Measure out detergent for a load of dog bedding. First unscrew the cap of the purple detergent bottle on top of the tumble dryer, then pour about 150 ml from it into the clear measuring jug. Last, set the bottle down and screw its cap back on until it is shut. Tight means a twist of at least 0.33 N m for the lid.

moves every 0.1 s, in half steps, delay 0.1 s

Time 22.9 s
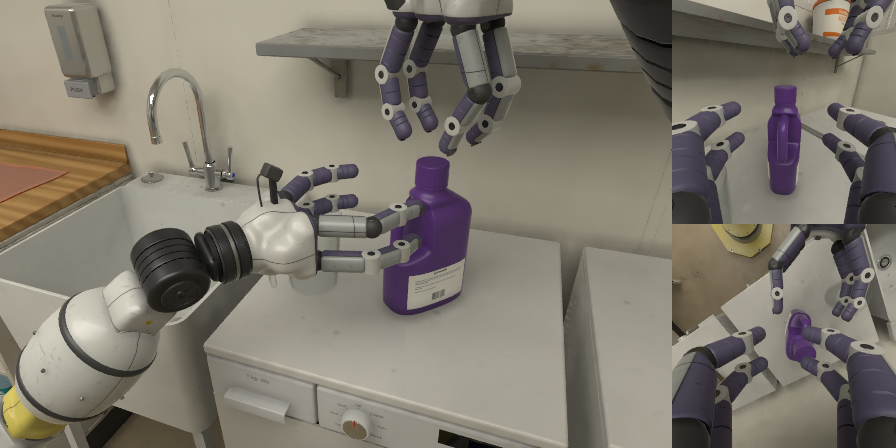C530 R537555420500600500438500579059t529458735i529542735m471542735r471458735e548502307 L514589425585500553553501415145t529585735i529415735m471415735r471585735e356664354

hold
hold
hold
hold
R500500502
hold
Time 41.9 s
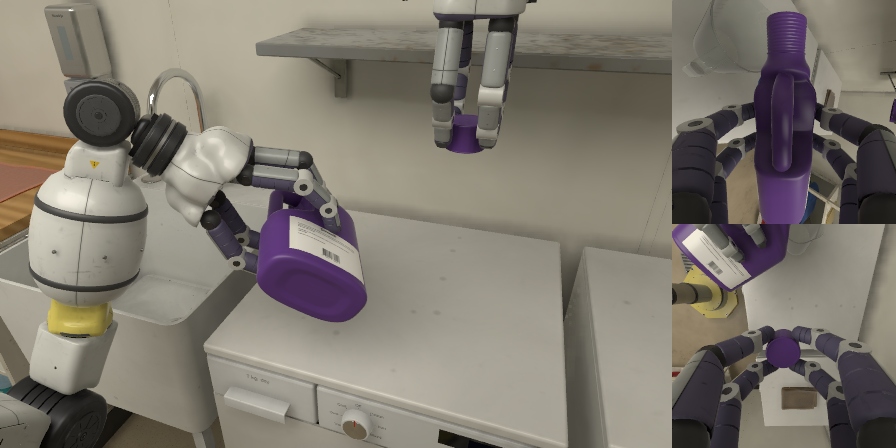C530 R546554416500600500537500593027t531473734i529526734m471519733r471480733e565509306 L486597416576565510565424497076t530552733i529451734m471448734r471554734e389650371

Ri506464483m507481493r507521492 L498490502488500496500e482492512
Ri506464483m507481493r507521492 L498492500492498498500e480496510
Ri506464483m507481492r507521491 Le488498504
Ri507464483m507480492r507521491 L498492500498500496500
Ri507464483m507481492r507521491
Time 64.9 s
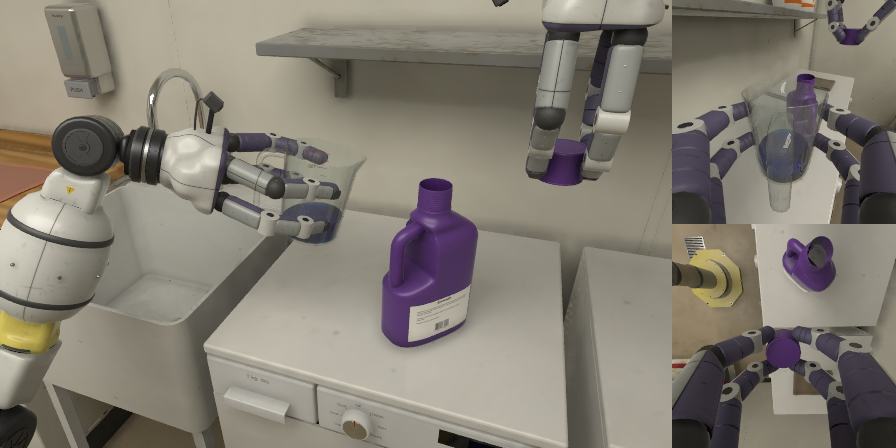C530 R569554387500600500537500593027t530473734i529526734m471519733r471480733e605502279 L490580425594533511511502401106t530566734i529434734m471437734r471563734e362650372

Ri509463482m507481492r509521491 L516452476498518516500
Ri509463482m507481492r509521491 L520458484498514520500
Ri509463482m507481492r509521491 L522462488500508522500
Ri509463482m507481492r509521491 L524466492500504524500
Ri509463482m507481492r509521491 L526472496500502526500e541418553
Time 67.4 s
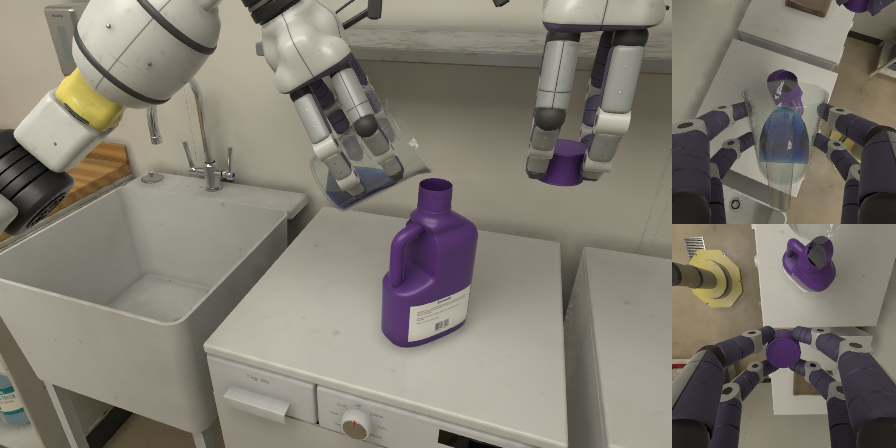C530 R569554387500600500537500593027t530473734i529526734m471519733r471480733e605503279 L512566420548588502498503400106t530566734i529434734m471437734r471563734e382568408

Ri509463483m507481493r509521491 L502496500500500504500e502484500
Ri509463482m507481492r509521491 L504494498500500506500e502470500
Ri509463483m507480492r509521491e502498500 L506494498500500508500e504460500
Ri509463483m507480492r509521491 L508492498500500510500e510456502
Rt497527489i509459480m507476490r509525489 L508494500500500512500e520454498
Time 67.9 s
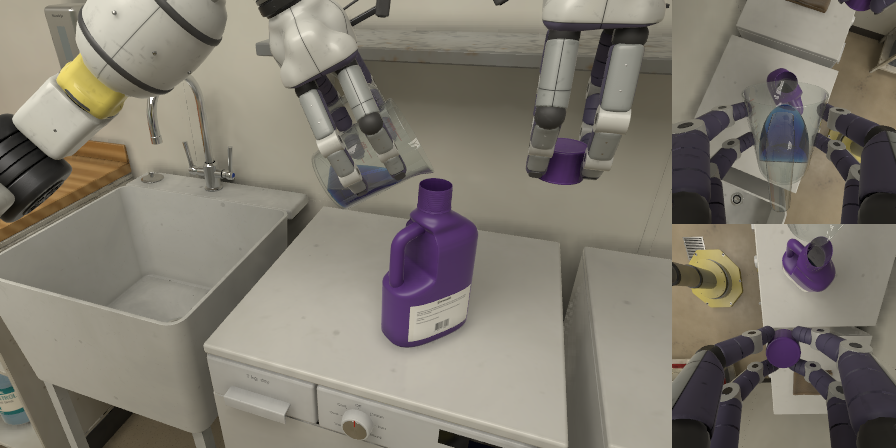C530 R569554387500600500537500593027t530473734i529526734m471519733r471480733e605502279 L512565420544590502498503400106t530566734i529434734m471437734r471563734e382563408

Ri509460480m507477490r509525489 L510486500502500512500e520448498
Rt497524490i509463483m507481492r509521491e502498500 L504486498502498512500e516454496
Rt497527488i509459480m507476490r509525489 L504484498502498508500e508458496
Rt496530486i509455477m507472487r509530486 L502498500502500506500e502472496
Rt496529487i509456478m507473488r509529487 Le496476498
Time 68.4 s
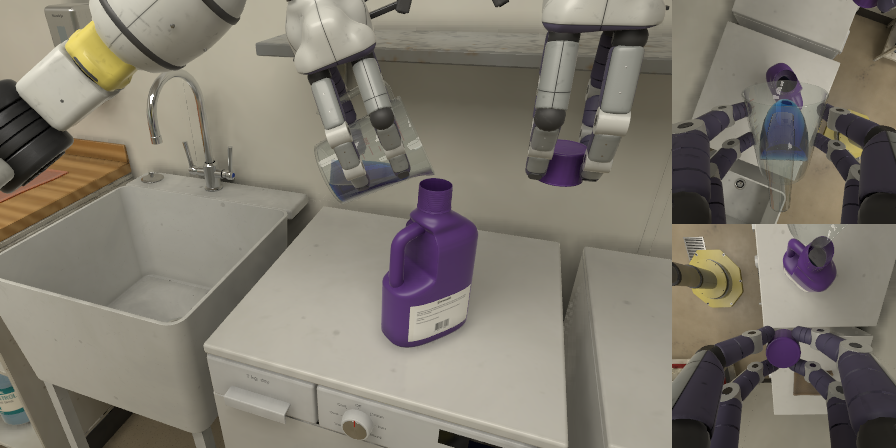C530 R569554387500600500537500593027t530473734i529526734m471519733r471481733e605503279 L514564420535594503498504400106t530566734i529434734m471437734r471563734e387550408

Rt497524490i509464483m507481492r509521491
Ri509464483m507481492r509521491
Ri509463482m507481492r509521491
Ri509463483m507481492r509521491
Ri509463483m507481492r509521491
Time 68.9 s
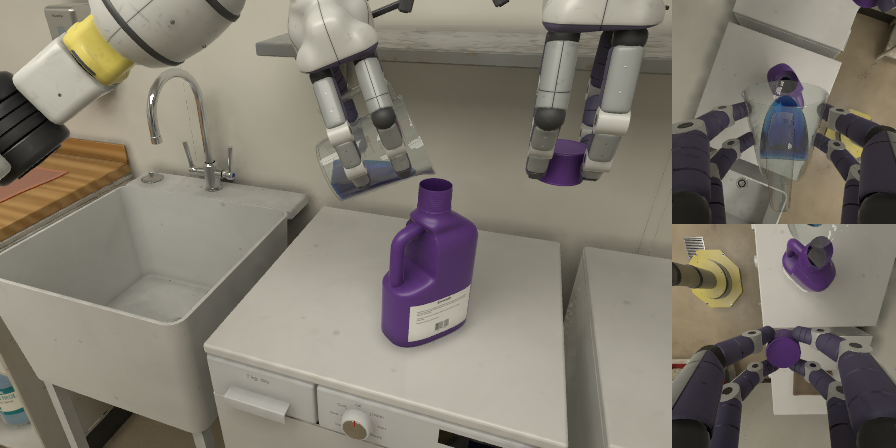C530 R569554387500600500537500593027t530473734i529526734m471519733r471480733e605503279 L514564420535594503498504400106t530566734i529434734m471437734r471563734e386548408

Ri509463483m507481492r509521491 L498496498
Ri509463483m507481492r509521491 L498496498
Ri509463483m507481492r509521491
Ri509463483m507481492r509521491
Ri509463483m507481492r509521491 L500498498498500502500
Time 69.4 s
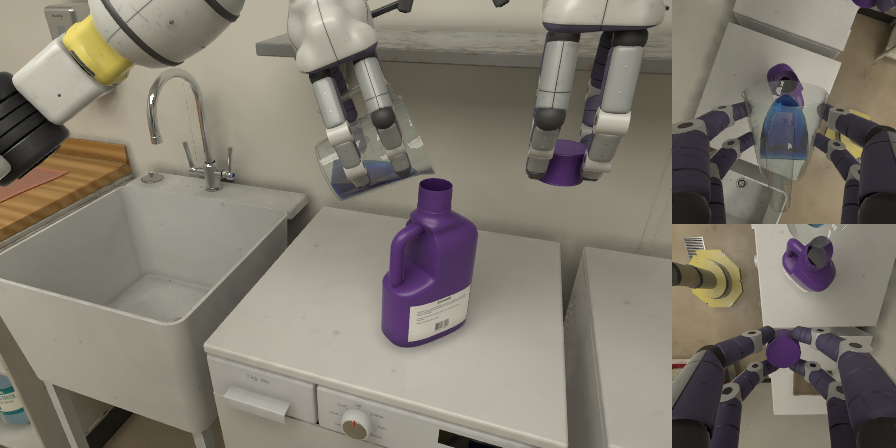C530 R569554387500600500537500593027t530473734i529526734m471519733r471480733e605503279 L514563420535594503498504400106t530566734i529434734m471437734r471563734e386548408

Ri509463483m507481492r509521491
Ri509463483m507481492r509521491 L500498500i499521498m499520498r499479498
Ri509463483m507481492r509521491 Li499521498m499520498r499479498
Ri509463483m507481492r509521491 Li499521498m499520498r499479498
Ri509463483m507481492r509521491 L500494500502500504500i499521498m499521497r499479497
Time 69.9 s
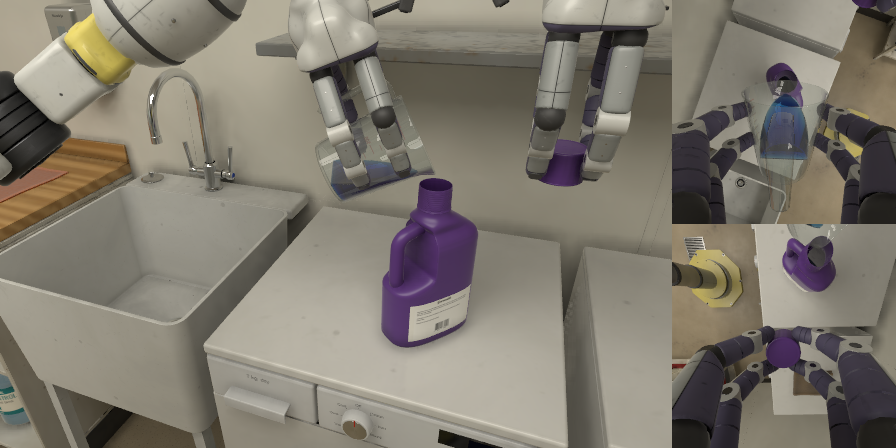C530 R569554387500600500537500593027t530473734i529526734m471519733r471480733e605503279 L514563420534594502498503400106t530566734i529434734m471437735r471563735e387548407

Ri509463483m507481492r509521491 L500490500502500508500i499521498m499521497r499479497e510470496
Ri509463483m507481492r509521491 L502490498i499521498m499521497r499479497e506468496
Ri509463483m507481492r509521491 Li499521498m499521497r499479497
Ri509463483m507481492r509521491 Li499521498m499521497r499479497
Ri509463483m507481492r509521491 Li499521498m499521497r499479497
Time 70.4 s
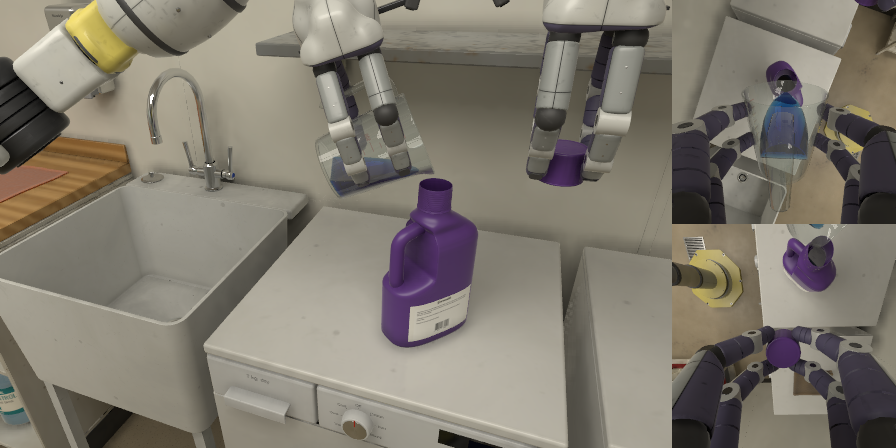C530 R569554387500600500537500593027t530473734i529526734m471519733r471480733e605503279 L514562420531595503498504400106t530566734i529434734m471437735r471563734e388544407

Ri509463483m507481492r509521491 Li499521498m499521497r499479497
Ri509463483m507481492r509521491 Li499521498m499521497r499479497
Ri509463483m507481492r509521491 Li499521498m499521497r499479497
Ri509463483m507481492r509521491 Li499521498m499521497r499479497
Ri509463483m507481492r509521491 L500498500500500502500i499521498m499521497r499479497
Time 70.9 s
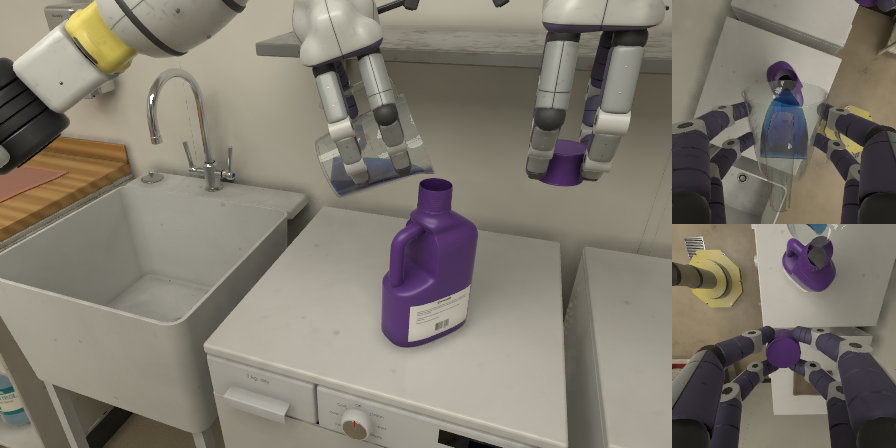C530 R569554387500600500537500593027t530473734i529526734m471519733r471480733e605503279 L514562420531595503498504400106t530566734i529434734m471437735r471563734e388544407

Ri509463483m507481492r509521491 Li499521498m499521497r499479497e498484498
Ri509463483m507481492r509521491 Li499521498m499521497r499479497
Ri509463483m507481492r509521491 Li499521498m499521498r499479498
Ri509463483m507481492r509521491 Li499521498m499521498r499479498
Ri509463483m507481492r509521491 Li499521498m499521497r499479497
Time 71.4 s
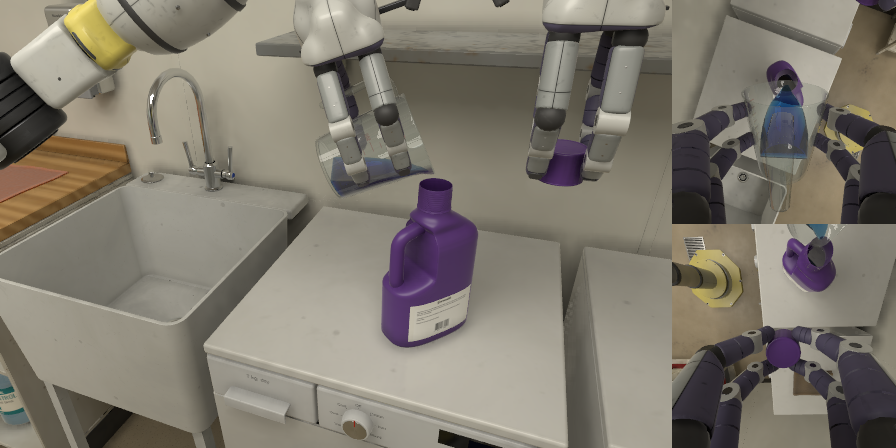C530 R569554387500600500537500593027t530473734i529526734m471519733r471480733e605503279 L514562420530595503498504400106t530566734i529434734m471437735r471563735e387542407

Ri509463483m507481492r509521491 Li499521498m499521497r499479497
Ri509463483m507481492r509521491 Li499521498m499521497r499479497
Ri509463483m507481492r509521491 L500496500500500502500i499521498m499521497r499479497e502488498
Ri509463483m507481492r509521491 L502494500500500504500i499521498m499521497r499479497e504476496
Ri509463483m507481492r509521491 L502492500500500504500i498521498m498521497r498479497e508476496
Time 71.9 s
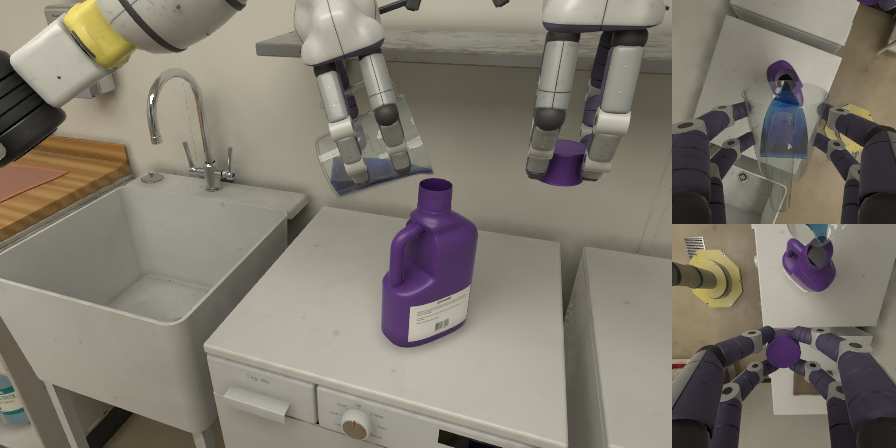C530 R569554387500600500537500593027t530473734i529526734m471519733r471480733e605503279 L514562420529596503498504400106t530566734i529434734m471437735r471563735e388540406

Ri509463483m507481492r509521491 L502496498i498521498m498521497r498479497e504488498
Ri509463483m507481492r509521491 Li498521498m498521497r498479497e498492498
Ri509463483m507481492r509521491 Li498521498m498521497r498479497
Ri509463483m507481492r509521491 Li498521498m498521497r498479497
Ri509463483m507481492r509521491 Li498521498m498521497r498479497
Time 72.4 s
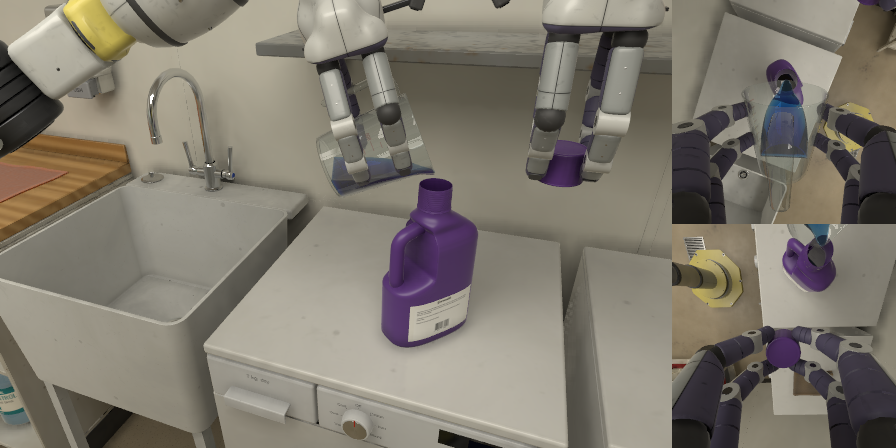C530 R569554387500600500537500593027t530473734i529526734m471519733r471480733e605503279 L514562420528596503498504400106t530566734i529434734m471437735r471563735e388538406

Ri509463483m507481492r509521491 Li498521498m498521497r498479497
Ri509463483m507481492r509521491 Li498521498m498521497r498479497
Ri509463483m507481492r509521491 Li498521498m498521497r498479497
Ri509463483m507481492r509521491 Li498521498m498521497r498479497
Ri509463483m507481492r509521491 L500496500500500502500i498521498m498521497r498479497
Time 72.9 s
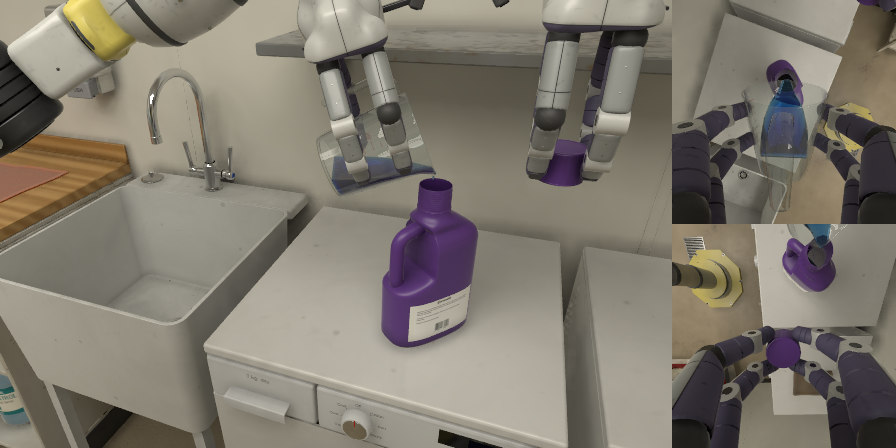C530 R569554387500600500537500593027t530473734i529526734m471519733r471480733e605503279 L514562420528596503498504400106t530566734i529434734m471437735r471563735e388538406

Ri509463483m507481492r509521491 Li498521498m498521497r498479497
Ri509463483m507481492r509521491 Li498521498m498521497r498479497
Ri509463483m507481492r509521491 Li498521498m498521497r498479497
Ri509463483m507481492r509521491 L500496500500500502500i498521498m498521497r498479497
Ri509463483m507481492r509521491 L502494500500500504500i498521498m498521497r498479497e508480496
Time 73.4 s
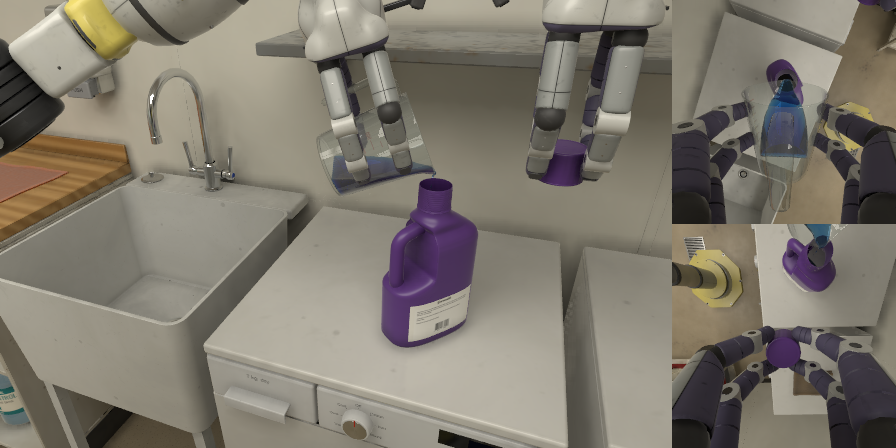C530 R569554387500600500537500593027t530473734i529526734m471519733r471480733e605503279 L514561420527596503498503400106t530566734i529434734m471437735r471563735e389537406

Ri509463483m507481492r509521491 Li498521498m498521497r498479498e504478496
Ri509463483m507481492r509521491 L500496498502500502500i498521498m498521497r498479498
Ri509463483m507481492r509521491 Li498521498m498521497r498479497
Ri509463483m507481492r509521491 Li498521498m498521497r498479497
Ri509463483m507481492r509521491 Li498521498m498521497r498479497
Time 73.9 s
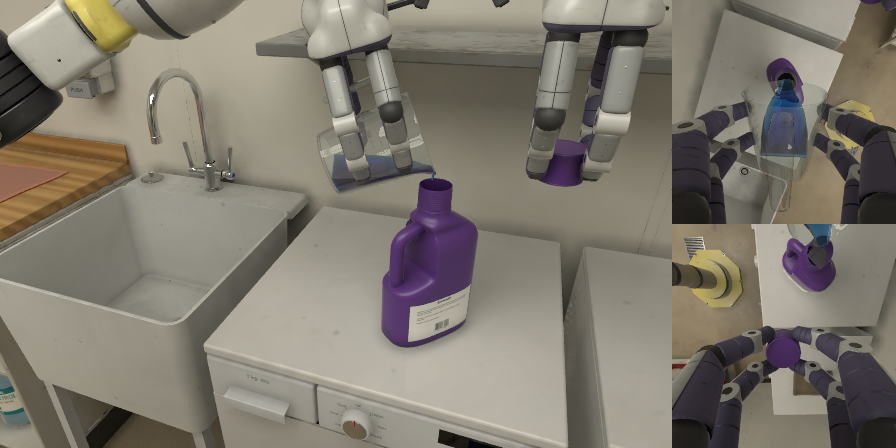C530 R569554387500600500537500593027t530473734i529526734m471519733r471480733e605503279 L514561420526597503498504400106t530566734i529434734m471437735r471563735e389535405

Ri509463483m507481492r509521491 Li498521498m498521497r498479497
Ri509463483m507481492r509521491 Li498521498m498521497r498479497
Ri509463483m507481492r509521491 Li498521498m498521497r498479497
Ri509463483m507481492r509521491 L502496500500500504500i498521498m498521497r498479497e508486496
Ri509463483m507481492r509521491 L502494500500500506500i498521498m498521497r498479497e510474492
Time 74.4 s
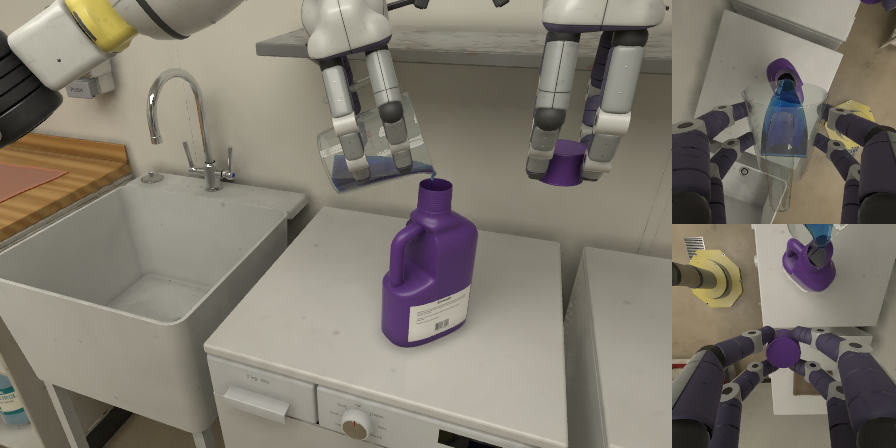C530 R569554387500600500537500593027t530473734i529526734m471519733r471480733e605503279 L515561420525597503498504400106t530566734i529434734m471437735r471563735e389534405

Ri509463483m507481492r509521491 Li498521498m498521497r498479497e504480494
Ri509463483m507481492r509521491 L500496500i498521498m498521497r498479497
Ri509463483m507481492r509521491 L500496500i498521498m498521497r498479497
Ri509463483m507481492r509521491 Li498521498m498521497r498479497
Ri509463483m507481492r509521491 Li498521498m498521497r498479497
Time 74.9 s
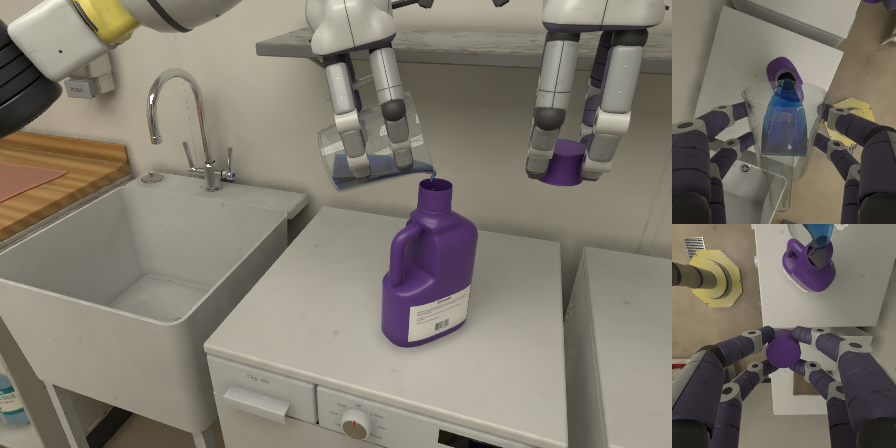C530 R569554387500600500537500593027t530473734i529526734m471519733r471480733e605503279 L515561420523597503497504400106t530566734i529434734m471437735r471563735e390531404

Ri509463483m507481492r509521491 Li498521498m498521497r498479497
Ri509463483m507481492r509521491 L500496500500500502500i498521498m498521497r498479497
Ri509463483m507481492r509521491 L502494500500500504500i498521498m498521497r498479497e506480494
Ri509463483m507481492r509521491 L502494500500500504500i498521498m498521497r498479497e506478494
Ri509463483m507481492r509521491 Li498521498m498521497r498479497e502488496
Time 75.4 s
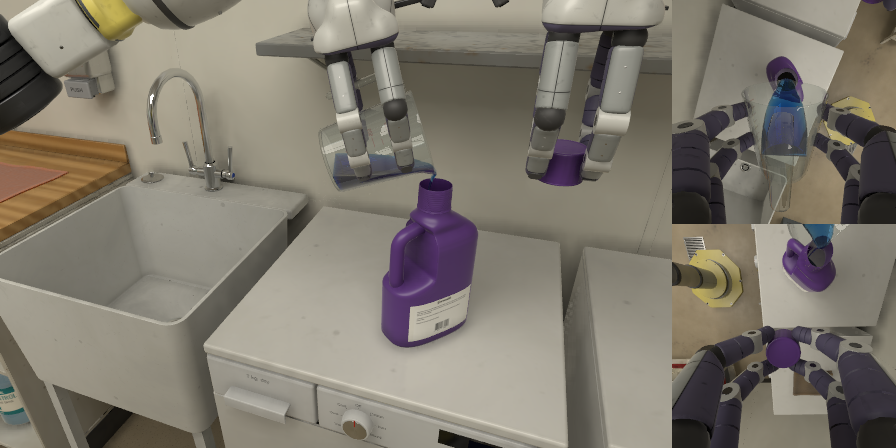C530 R569554387500600500537500593027t530473734i529526734m471519733r471480733e605503279 L515560420522598503497504400106t530566734i529434734m471437735r471563735e391529404

Ri509463483m507481492r509521491 Li498521498m498521497r498479497
Ri509463483m507481492r509521491 Li498521498m498521497r498479497
Ri509463483m507481492r509521491 L500496500i498521498m498521497r498479497
Ri509463483m507481492r509521491 Li498521498m498521497r498479497
Ri509463483m507481492r509521491 Li498521498m498521497r498479497
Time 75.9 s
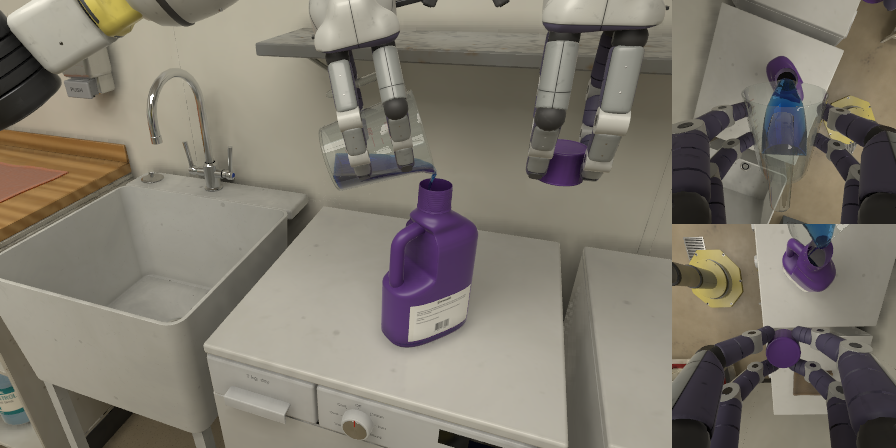C530 R569554387500600500537500593027t530473734i529526734m471519733r471480733e605503279 L515560420521598503497504400106t530566734i529434734m471437735r471563735e391528403

Ri509463483m507481492r509521491 Li498521498m498521497r498479497
Ri509463483m507481492r509521491 L496504500500500496500i498521498m498521497r498479497
Ri509463483m507481492r509521491 L492508500500500488500i498521498m498521497r498479497
Ri509464483m507481492r509521491 L488512500498500482500i498521498m498521497r498479497
Ri509464483m507481492r509521491 L486514500498500480500i498521498m498521497r498479497
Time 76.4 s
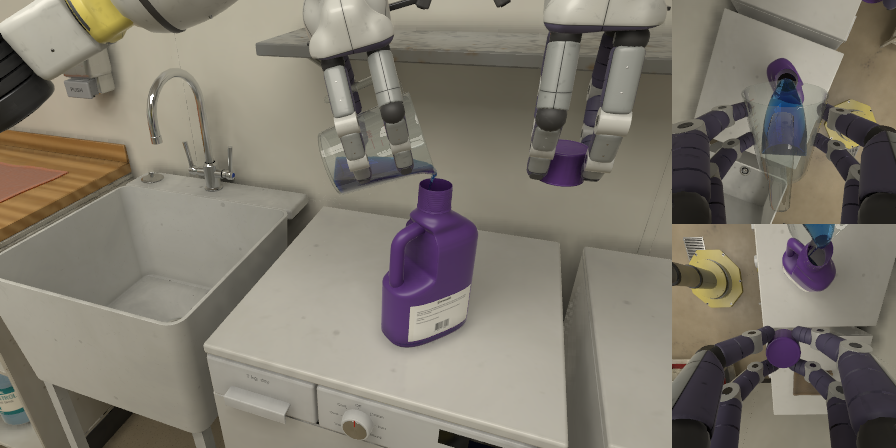C530 R569554387500600500537500593027t530473734i529526734m471519733r471480733e605503279 L514562420529596504498504400106t530566734i529434734m471437735r471563735e384532405

Ri509463483m507481492r509521491 L490516500498500482500i498521498m498521497r498479497
Ri509463483m507481492r509521491 L492512500498500484500i498521498m498521497r498479497
Ri509463483m507481492r509521491 L492512500496502486500i498521498m498521497r498479497
Ri509464483m507481492r509521491 L492510500496502486500i498521498m498521497r498479497
Ri509464483m507481492r509521491 L494508502498500490500i498521498m498521497r498479497
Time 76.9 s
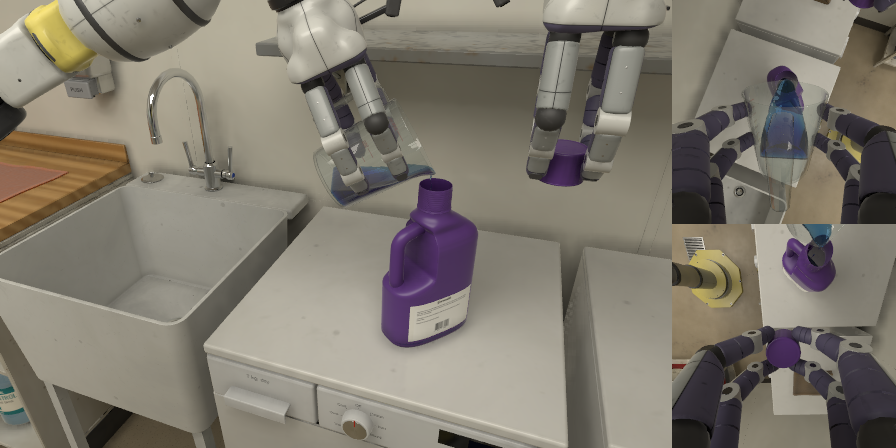C530 R569554387500600500537500593027t530473734i529526734m471519733r471480733e605503279 L513565420543590503498504400106t530566734i529434734m471437735r471563735e371542407

Ri509463483m507481492r509521491 Li498521498m498521497r498479497
Ri509463483m507481492r509521491 L500498498i498521498m498521497r498479497
Ri509464483m507481492r509521491 Li498521498m498521497r498479497
Ri509464483m507481492r509521491 Li498521498m498521497r498479497
Ri509464483m507481492r509521491 Li498521498m498521497r498479497
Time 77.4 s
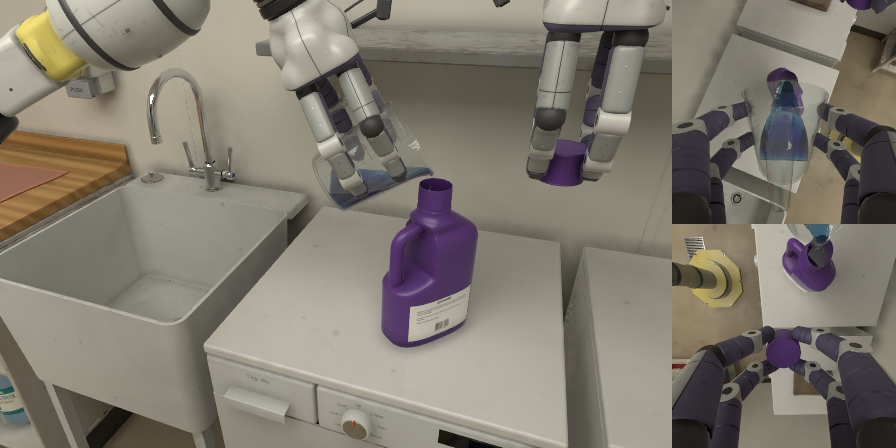C530 R569554387500600500537500593027t530473734i529526734m471519733r471480733e605503279 L512566420545589503499504400106t530566734i529434734m471437735r471563735e370543408

Ri509463483m507481492r509521491 Li498521498m498521497r498479497
Ri509463483m507481492r509521491 Li498521498m498521497r498479497
Ri509464483m507481492r509521491 Li498521498m498521497r498479497
Ri509464483m507481492r509521491 Li498521498m498521497r498479497
Ri509464483m507481492r509521491 Li498521498m498521497r498479497
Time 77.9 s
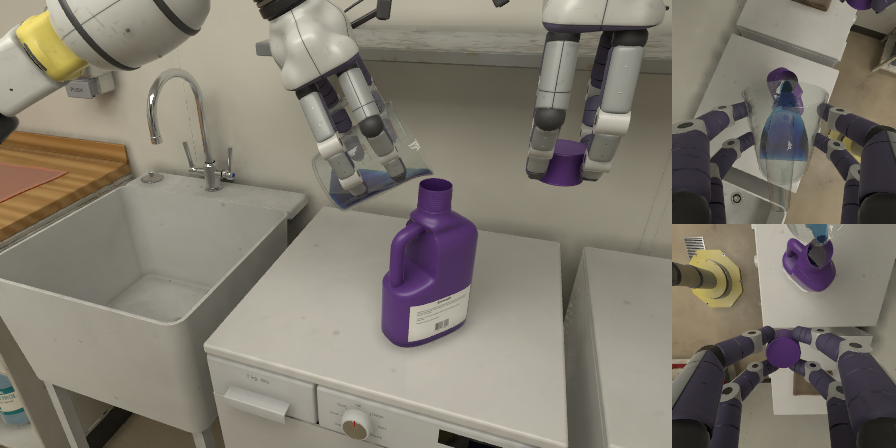C530 R569554387500600500537500593027t530473734i529526734m471519733r471480733e605503279 L512566420545589503499504400106t530566734i529434734m471437735r471563735e370543407

Ri509464483m507481492r509521491 Li498521498m498521497r498479497
Ri509464483m507481492r509521491 Li498521498m498521497r498479497
Ri509464483m507481492r509521491 Li498521498m498521497r498479497
Ri509464483m507481492r509521491 Li498521498m498521497r498479497
Ri509464483m507481492r509521491 Li498521498m498521497r498479497
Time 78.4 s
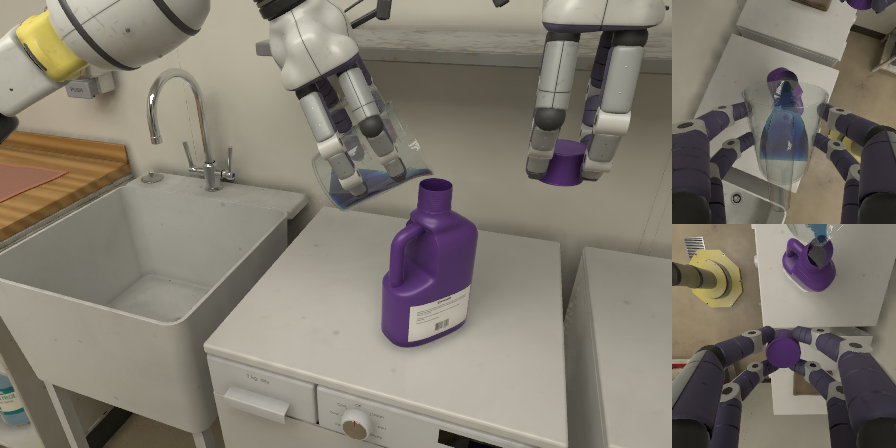C530 R569554387500600500537500593027t530473734i529526734m471519733r471480733e605503279 L512566420545589503499504400106t530566734i529434734m471437735r471563735e370543407

Ri509464483m507481492r509521491 Li498521498m498521497r498479497
Ri509464483m507481492r509521491 L498498500500500498500i498521498m498521497r498479497
Ri509464483m507481492r509521491 L496498500500500496500i498521498m498521497r498479497
Ri509464483m507481492r509521491 L490498500498500494500i498521498m498521497r498479497
Ri509464483m507481492r509521491 L486496500498500490500i497521498m497521497r497479497
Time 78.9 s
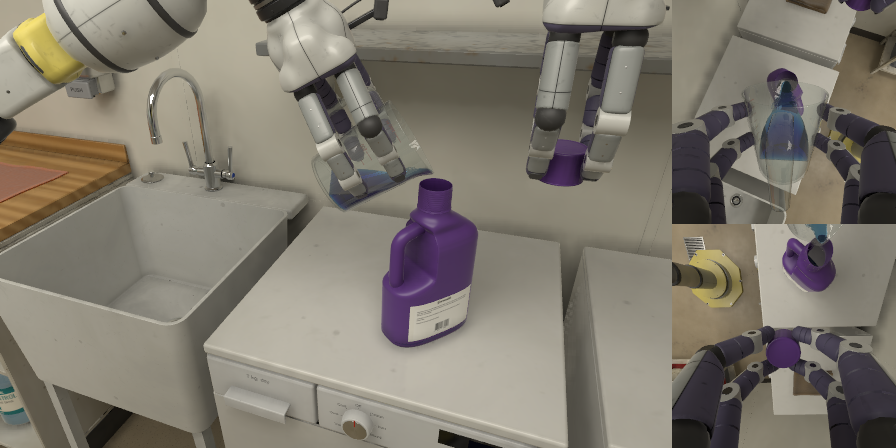C530 R569554387500600500537500593027t530473734i529526734m471519733r471480733e605503279 L512566420547588502499503400106t530566734i529434734m471437735r471563735e367544408

Ri509464483m507481492r509521491 L482496502500500486500t501486499i497521498m497521497r497479497
Ri509464483m507481492r509521491 L478498502500500484500i497521498m497521497r497479497
Ri509464483m507481492r509521491 L474500502498500482500i497521498m497521497r497479497
Ri509464483m507481492r509521491 L472498501496502478500i497521498m497521497r497479497
Ri509464483m507481492r509521491 L472502501496502476500i497521498m497521497r497479497
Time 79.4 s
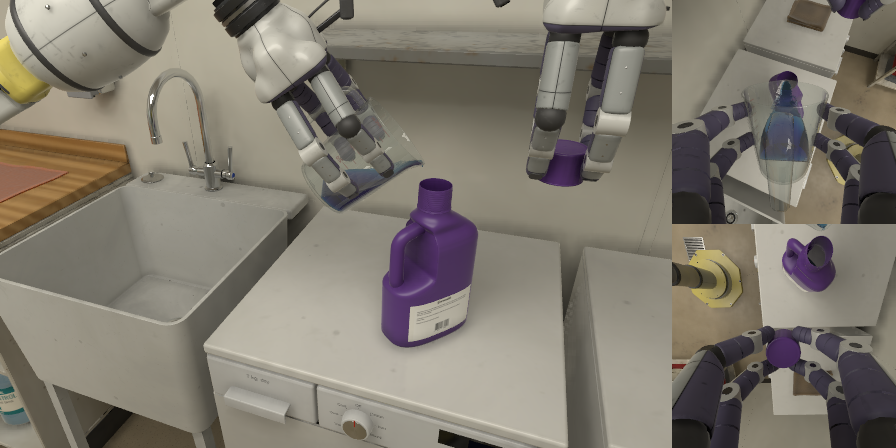C530 R569554387500600500537500593027t530473734i529526734m471519733r471480733e605503279 L507565420559581503500504400106t530566734i529434734m471437735r471563735e356550407

Ri509464483m507481492r509521491 L470504501498502476500i497521498m497521497r497479497
Ri509464483m507481492r509521491 L468508501498502474500i497521498m498521497r497479497
Ri509464483m507481492r509521491 L466510501497500472500i498521498m498521497r498479497
Ri509464483m507481492r509521491 L464514501497500470500i498521498m498521497r498479497
Ri509464483m507481492r509521491 L466518501499502472500i498521498m498521497r498479497
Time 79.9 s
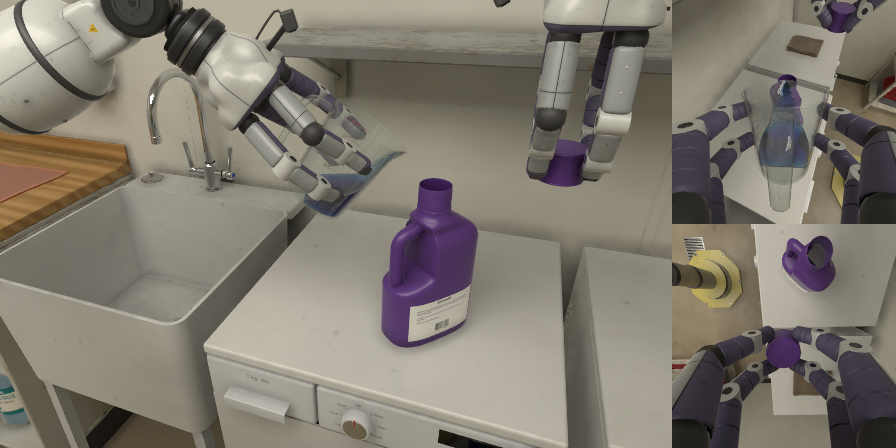C530 R569554387500600500537500593027t530473734i529526734m471519733r471480733e605503279 L499567420578562502501503400106t530566734i529434734m471437735r471563735e329567401

Ri509464483m507481492r509521491 L470522499499502472500i498521498m498521497r498479497e413550458
Ri509464483m507481492r509521491 L470526501497502472500i498521498m498521497r498479497e419546457
Ri509464483m507481492r509521491 L470532505499498472500i498521498m498521497r498479497e425540455
Ri509464483m507481492r509521491 L474538510498494474500i498521498m498521497r498479497
Ri509464483m507481492r509521491 L480542516500490478500i498521498m498521497r498479497
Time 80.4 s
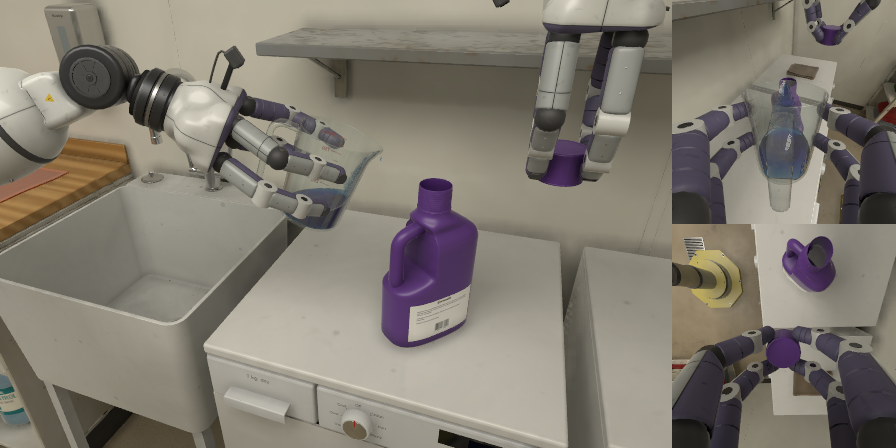C530 R569554387500600500537500593027t530473734i529526734m471519733r471480733e605503279 L492574422591540503503502400106t530566734i529434734m471437735r471563735e308579389

Ri509464483m507481492r509521491 L482544524500486482500i498521498m498521497r498479497
Ri509464483m507481492r509521491 L485546532502480486500i498521498m498521497r498479497
Ri509464483m507481492r509521491 L487552536502476488500i498521498m498521497r498479497
Ri509464483m507481492r509521491 L491548534502476490500i498521498m498521497r498479497
Ri509464483m507481492r509521491 L491544532502476492500i498521498m498521497r498479497
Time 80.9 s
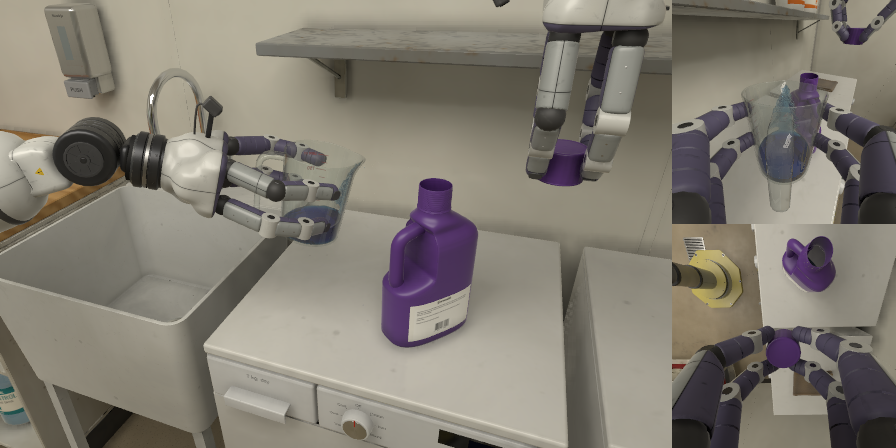C530 R569554387500600500537500593027t530473734i529526734m471519733r471480733e605503279 L489586431594527521521502402106t530566734i529434734m471437735r471563735e298584381

Ri509464483m507481492r509521491 L493544532504476492500i498521498m498521497r498479497
Ri509464483m507481492r509521491 L493544532504476492500i498521498m498521497r498479497
Ri509464483m507481492r509521491 L493546532502478492500i498521498m498521497r498479497e510562486
Ri509464483m507481492r509521491 L495550534502478492500i498521498m498521497r498479497e512574482
Ri509464483m507481492r509521491 L495550536502478492500i498521498m498521497r498479497e520588478
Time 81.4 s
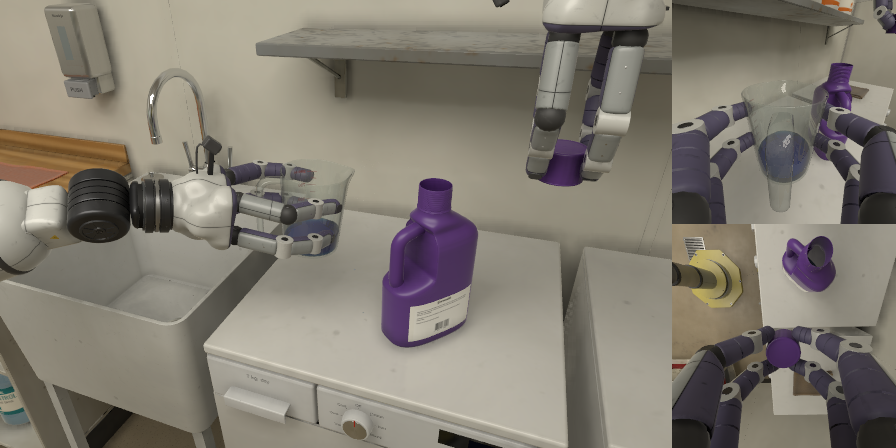C530 R569554387500600500537500593027t530473734i529526734m471519733r471480733e605503279 L487598440590519540540502408106t530566734i529434734m471437735r471563735e298598377

Ri509464483m507481492r509521491 L493556538502476492500i498521498m498521497r498479497e525602472
Ri509464483m507481492r509521491 L493562538502476492500i498521498m498521497r498479497e531612467
Ri509464483m507481492r509521491 L495560534502478492500i498521498m498521497r498479497e537620459
Ri509464483m507481492r509521491 L497554530502482494500i498521498m498521497r498479497e545630447
Ri509464483m507481492r509521491 L498552526502484496500i498521498m498521497r498479497e555642431
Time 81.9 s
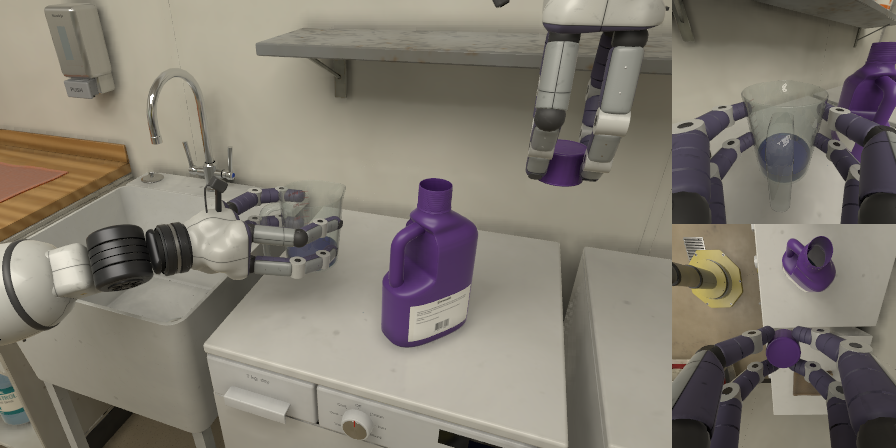C530 R569554387500600500537500593027t530473734i529526734m471519733r471480733e605503279 L485613449583512554555501416106t530566734i529434734m471437735r471563735e305625368

Ri509464483m507481492r509521491 L496552522502486496500i498521498m498521497r498479497e559634425
Ri509464483m507481492r509521491 L496552518500488496500i498521498m498521497r498479497e557620427
Ri509464483m507481492r509521491 L498546512500490498500i498521498m498521497r498479497e549594437
Ri509464483m507481492r509521491 L500540504i498521498m498521497r498479498e539572449
Ri509464483m507481492r509521491 L500524502i498521498m498521497r498479498e531550461
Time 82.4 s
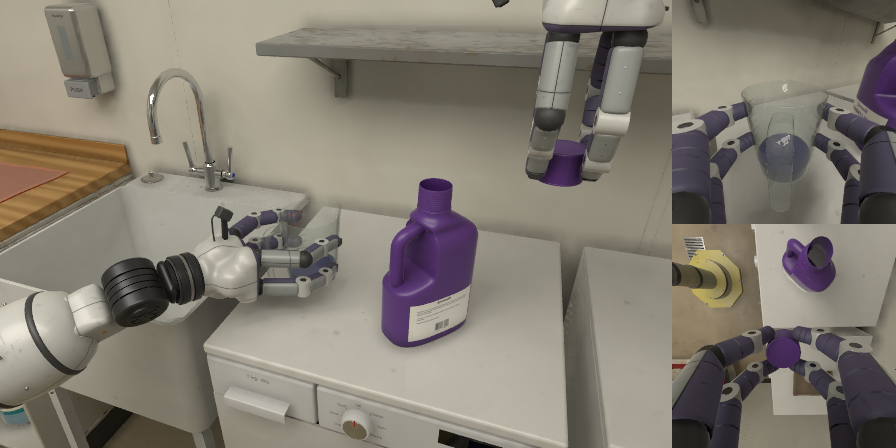C530 R569554387500600500537500593027t530473734i529526734m471519733r471480733e605503279 L484625453579510560560500420106t530566734i529434734m471437735r471563735e316650352

Ri509464483m507481492r509521491 L500520500i498521498m498521497r498479497
Ri509464483m507481492r509521491 L502510500i498521498m498521497r498479497e518526478
Ri509464483m507481492r509521491 L502508500i498521498m498521497r498479497
Ri509464483m507481492r509521491 Li498521498m498521497r498479497
Ri509464483m507481492r509521491 Li498521498m498521497r498479497
